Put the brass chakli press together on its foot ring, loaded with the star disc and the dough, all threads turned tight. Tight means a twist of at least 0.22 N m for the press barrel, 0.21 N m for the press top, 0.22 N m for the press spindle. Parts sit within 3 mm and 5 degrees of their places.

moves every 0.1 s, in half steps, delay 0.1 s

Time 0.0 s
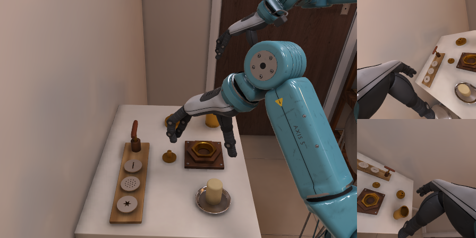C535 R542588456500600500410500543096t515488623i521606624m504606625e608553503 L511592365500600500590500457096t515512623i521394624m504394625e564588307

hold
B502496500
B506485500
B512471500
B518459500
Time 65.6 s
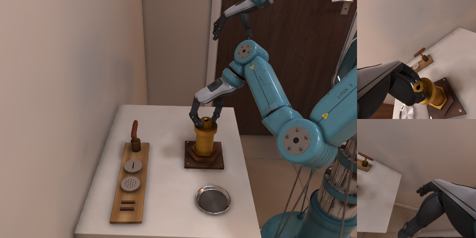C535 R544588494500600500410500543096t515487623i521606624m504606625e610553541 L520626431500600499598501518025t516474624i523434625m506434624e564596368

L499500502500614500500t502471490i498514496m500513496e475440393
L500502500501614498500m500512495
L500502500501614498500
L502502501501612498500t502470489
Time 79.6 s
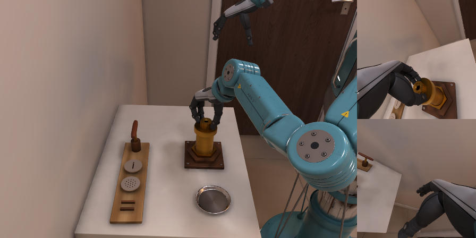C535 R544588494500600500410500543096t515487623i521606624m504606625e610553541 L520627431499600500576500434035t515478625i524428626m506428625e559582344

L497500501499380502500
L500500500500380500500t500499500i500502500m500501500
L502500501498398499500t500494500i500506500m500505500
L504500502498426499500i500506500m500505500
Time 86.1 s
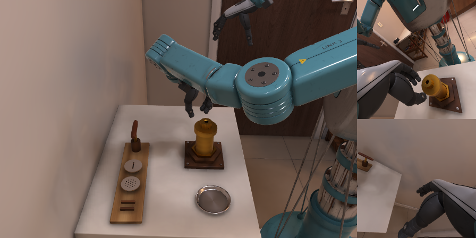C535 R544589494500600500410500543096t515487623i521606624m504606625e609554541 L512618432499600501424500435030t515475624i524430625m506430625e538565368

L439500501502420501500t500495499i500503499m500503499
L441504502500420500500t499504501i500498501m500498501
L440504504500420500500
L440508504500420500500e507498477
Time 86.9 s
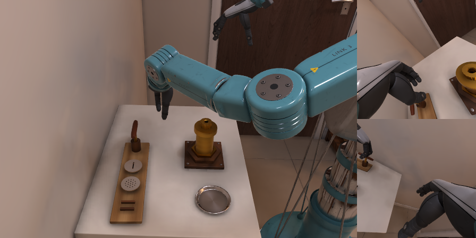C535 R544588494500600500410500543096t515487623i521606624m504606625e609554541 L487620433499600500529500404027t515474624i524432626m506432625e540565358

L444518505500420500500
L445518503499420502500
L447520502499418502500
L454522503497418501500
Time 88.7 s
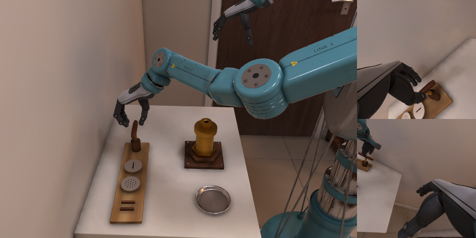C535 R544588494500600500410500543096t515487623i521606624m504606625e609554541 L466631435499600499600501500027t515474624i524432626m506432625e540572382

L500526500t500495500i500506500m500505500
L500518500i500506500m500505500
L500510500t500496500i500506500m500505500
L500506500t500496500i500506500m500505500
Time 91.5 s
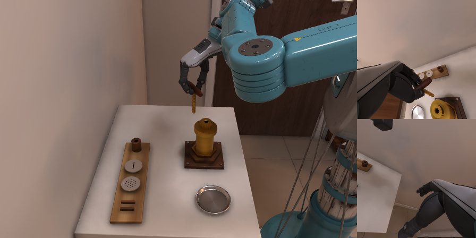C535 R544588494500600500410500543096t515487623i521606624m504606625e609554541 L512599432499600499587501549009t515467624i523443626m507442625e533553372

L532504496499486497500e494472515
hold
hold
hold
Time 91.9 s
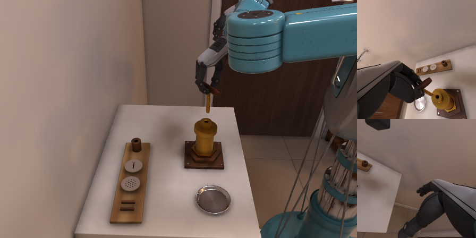C535 R544589494500600500410500543096t515487623i521606624m504606625e609554541 L520598431500600499581501558009t515467624i523443626m507442625e531544375

hold
L499502502
L497506501
L496508500e499492502
L496510500e498486504
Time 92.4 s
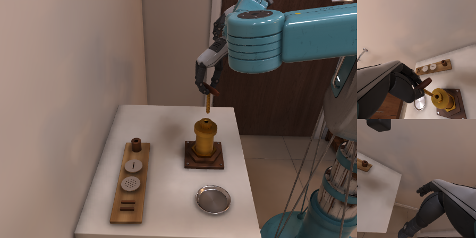C535 R544588494500600500410500543096t515487623i521606624m504606625e609554541 L519599431501600499581500558009t515467624i523443626m507442625e531544375

L497510501e498488504
L500512500e499492502
L500512500e499492502
L500510500e498490504
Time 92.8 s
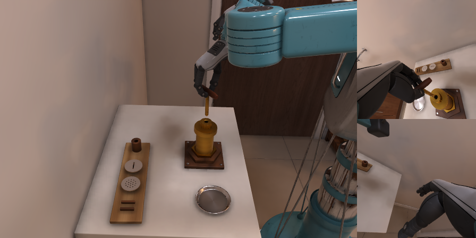C535 R544588494500600500410500543096t515487623i521606624m504606625e610554541 L519601431501600499581500558009t515467624i523443626m507442625e531542376

L500510500e498490504
L500510500e499494502
L500510500e499492502
L500512500e500492506
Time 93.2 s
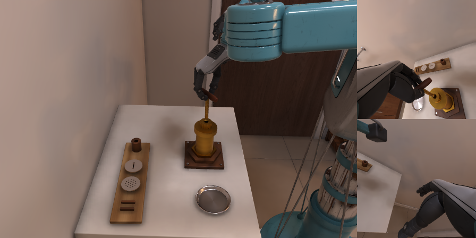C535 R544588494500600500410500543096t515487623i521606624m504606625e609554541 L519603431501600499581500558009t515467624i523443626m507442625e531540376

L500512500e500492506
L500512500t505475490m499512494e500494506
L500510500
L500508500
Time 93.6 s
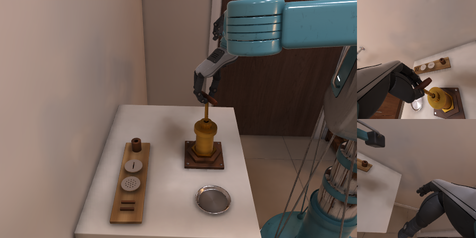C535 R544588494500600500410500543096t515487623i521606624m504606625e610554541 L519606431501600499581500558009t515467624i523443626m507442625e531539377

L500508500
hold
L500500500
hold
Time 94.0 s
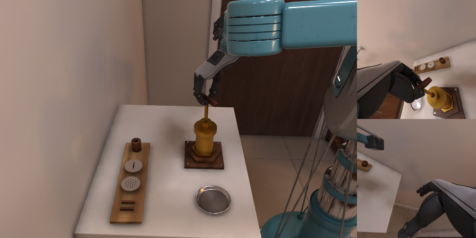C535 R544588494500600500410500543096t515487623i521606624m504606625e610554541 L519607431501600499581500558009t515467624i523443626m507442625e531539378

hold
hold
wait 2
L500498500500528500500
L503500499500558500500
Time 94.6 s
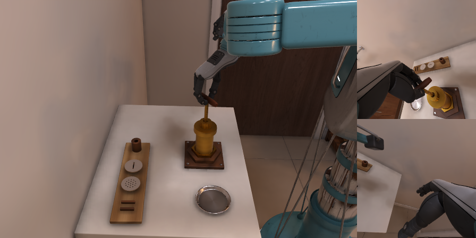C535 R544588494500600500410500543096t515487623i521606624m504606625e610554541 L519607431501600499581500558009t515467624i523443626m507442625e531539378

L503500499500588500500e506476433
L501500503500608500500
L501500503500618500500t502474490m499510495e521472396
L502500501500620500500
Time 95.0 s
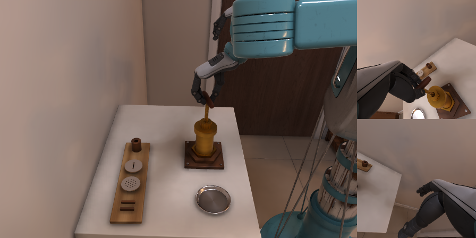C535 R544588494500600500410500543096t515487623i521606624m504606625e610553541 L519607431500600498600500505009t517467624i523442626m507443625e532535365

L502500501501618498500
L502500501501612498500e530474432
L502500501502592501500
L500500500502568501500
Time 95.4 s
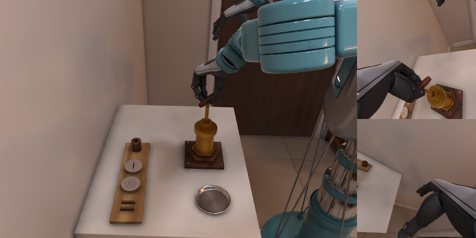C535 R544588494500600500410500543096t515487623i521606624m504606625e610554541 L520607431499600499571500429009t516467624i523442626m507443625e537531347

L500500500501554498500
Re498500499 L502500501501552498500e497458518
L502500501500550500500t501475490
L500498500499548502500e495484517
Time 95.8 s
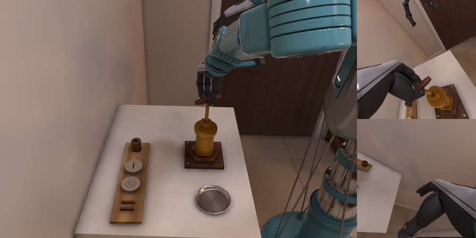C535 R544589494500600500410500543096t515487623i521606624m504606625e610553541 L520608431499600500533500406009t516467624i523442626m507443625e538524346

L497498501499546502500e497526497
L500500500500544500500
L500498500500544500500e500554489
L500498500500546500500e497556497
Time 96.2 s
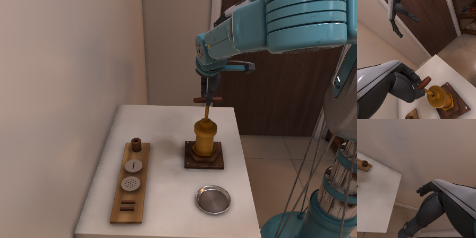C535 R544588494500600500410500543096t515487623i521606624m504606625e609554541 L520608431499600500501500400009t516467624i523442626m507443625e538526347

L500500500500560500500e494562510
L500500500500588500500
L501500498500610500500
L501500498500620500500
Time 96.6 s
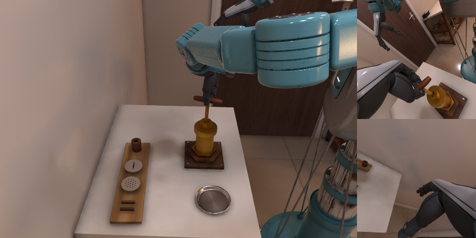C535 R544588494500600500410500543096t515487623i521606624m504606625e609553541 L520608431499600501458500409009t516467624i523442626m507442625e536538350

L500500500500622500500
L500500500500622500500
L501500498499612502500t500475490i498514495e487494605
L500498500499592502500
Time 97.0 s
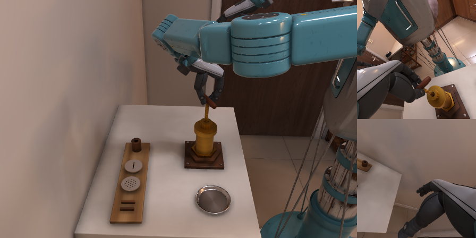C535 R544588494500600500410500543096t515487623i521606624m504606625e609554541 L520608431501600502404501473009t516467624i523442626m507442625e531543370

L498498499499564502500t500486495i499508497m499506497
L496494498499532502500t500499500i499501500m500501500
L496488500499504502500t500501500i499499500m500499500
L497476501499484502500t500501500i499499500e497482490
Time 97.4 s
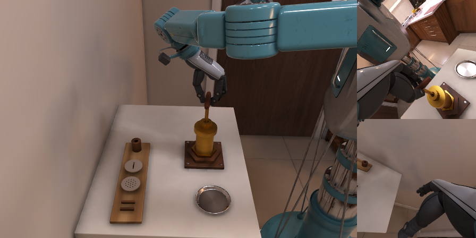C535 R544588494500600500410500543096t515487623i521606624m504606625e609553541 L520608431502600502402501520011t516467624i524441626m506442625e531542382

L500470500499460502500t500501499i500499499m500499499e495480470
L499474497500428500500t500503499i500498499m500498499e500484435
L499484497500402500500t500508500i500491499m500492500e507492408
L498490499500384500500t500506501e516492392
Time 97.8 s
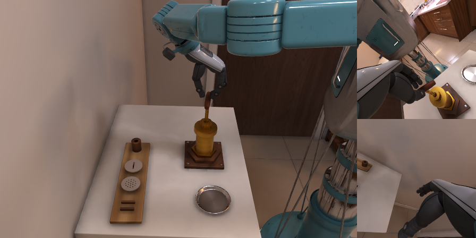C535 R544589494500600500410500543096t515487623i521606624m504606625e610553541 L520603431500600501400500492014t516469624i523440626m507440625e531539375

L502498501500376500500m500494501e525490385
L503500499501374498500t499501500i501498500
L503500499503384499500
L500500500503404499500e529470434
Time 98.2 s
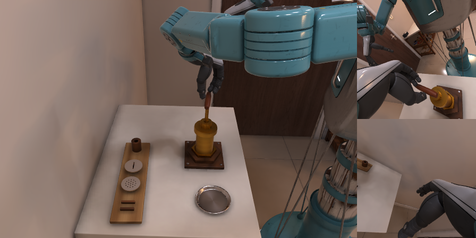C535 R544589494500600500410500543096t515487623i521606624m504606625e610553541 L519601431499600500440499420028t516475625i523431625m507432625e535536353

L499500502502420501500
L500500500500426500500
L503502499500430500500
L502500501503432499500e509496482
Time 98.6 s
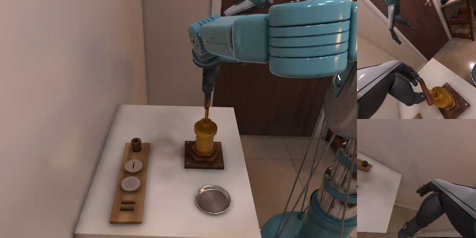C535 R544588494500600500410500543096t515487623i521606624m504606625e610553541 L519602431498600500499500400028t515475624i524432625m507432626e539530343

L502500501503434499500e508526486
L502502501500430500500e505548487
L497500501499416502500e499562502
L497504501499402502500t500499500i500501500m500502500e488568530
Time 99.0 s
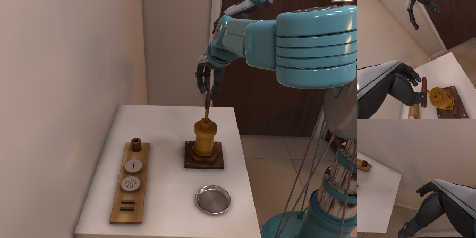C535 R544588494500600500410500543096t515487623i521606624m504606625e609553541 L520602431499600499545500411028t515475624i524432625m507432626e541534340

L495508502502400501500t500495500i500504500m500506500
L497520501502406501500
L499526502499430502500i500504500m500506499
L499524502499456502500t500496500i500504500m500506499
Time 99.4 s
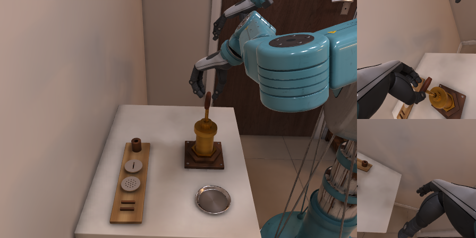C535 R544588494500600500410500543096t515487623i521606624m504606625e609553541 L520604431500600499591500459021t515472624i524435625m507437626e538545348

L500516500500478500500i500504500m500505500
Lt500497500i500504500m500504500
Lt500501500i500505500m500499500
Li500505500
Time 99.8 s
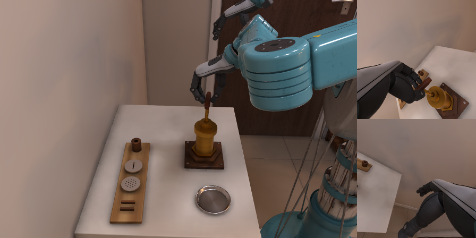C535 R544588494500600500410500543096t515487623i521606624m504606625e609553541 L520607431499600499598501479013t515469624i524439625m507441626e536549354

Lt500497499i499501499m499503499
L500502500500510500500t501486496i498505498m499508497
L500502500500534500500t502477492i498510496m499512495
L501504498500564500500t503475490i498512495m499512494e518478451
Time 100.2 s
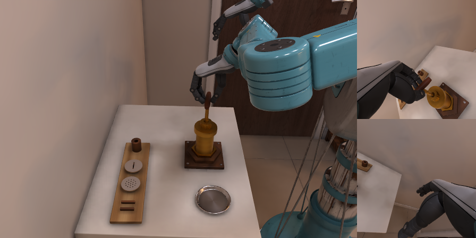C535 R544588494500600500410500543096t515487623i521606624m504606625e609553541 L519607431499600499597501477012t515468624i524440625m506442625e536548353

L501504498500590500500t502476491
L501504498500602500500i498512495e523462443
L501504498500594500500t501477491
L501504498501582498500
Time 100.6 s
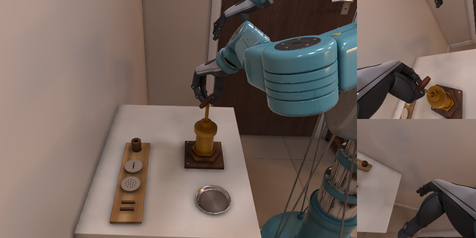C535 R544588494500600500410500543096t515487623i521606624m504606625e610554541 L520607431499600499569500428010t516467624i524440625m505443625e540543342

L499504497501574498500
L499504497500572500500
L499504497500570500500
L498504499500570500500e486496524
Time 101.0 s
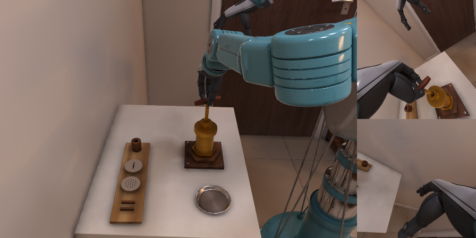C535 R544588494500600500410500543096t515487623i521606624m504606625e609554541 L520607431498600500521500402010t516466624i524440625m505443625e541538341

L496504498500574500500
L498504499500588500500
L500504500499600497500
L500504500499610497500t500477492e468520589
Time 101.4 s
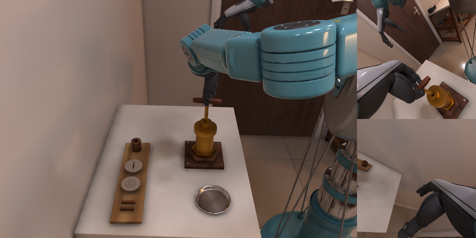C535 R544588494500600500410500543096t515487623i521606624m504606625e609554541 L520608431498600501467500406010t516466624i524440625m505443625e538540347

L498504499500618500500
L500504500500624500500
L499504502498624499500e484504619
L499504502498608499500
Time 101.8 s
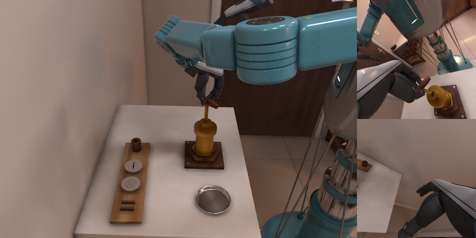C535 R544588494500600500410500543096t515487623i521606624m504606625e609553541 L520608431499600502409500459010t516466624i524440625m505443625e532543366

L497504501498584499500t499480492i498511496m500510495
L498500499498550499500t499492497i499505498m500504498
L500498500t500501500i500499500m499500500
L499488502500496500500i500499500m500499500
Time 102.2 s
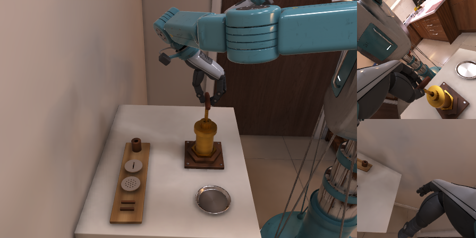C535 R544588494500600500410500543096t515487623i521606624m504606625e610553541 L520608431501600502402501518010t515467624i524440625m506442625e531543381

L500478500500480500500t500502500i500498500m500499500
L500474500500448500500t500502500i500498500m500498500e499484454
L500478500500416500500t500505500i500496500m500495500e502484425
L498486499500392500500t500506500i500495500m500492500e511490399
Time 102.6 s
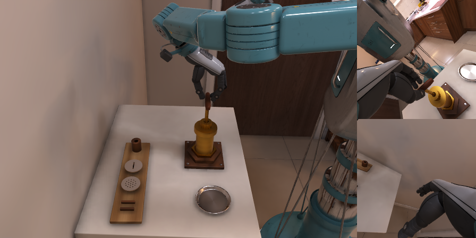C535 R544588494500600500410500543096t515487623i521606624m504606625e610553541 L520604431501600502400501502015t516469624i524437625m505440625e531542377

L501494498500380500500m501493500e521494385
L501500498500376500500i500497500
L500500500501376498500e534484395
L502500501503390499500
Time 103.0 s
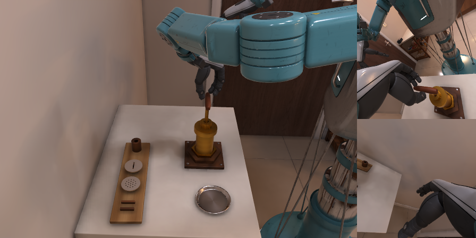C535 R544588494500600500410500543096t515487623i521606624m504606625e610553541 L519603431498600500430499429026t515474624i524433625m506432625e534540356

L502498501503408499500e526470441
L502500501502420501500
L500500500500426500500
L502500501501430498500
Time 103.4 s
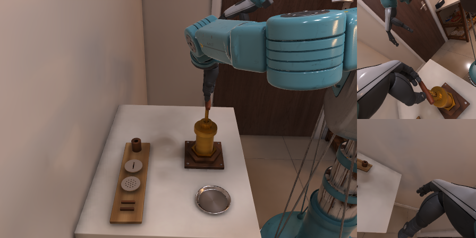C535 R544588494500600500410500543096t515487623i521606624m504606625e610553541 L519602431498600500492500400027t515475624i524432625m506432625e539534343

L502500501501430498500e509514484
L502500501502428501500e508538486
L500502500499418502500e503560497
L497502501499404502500e493564523
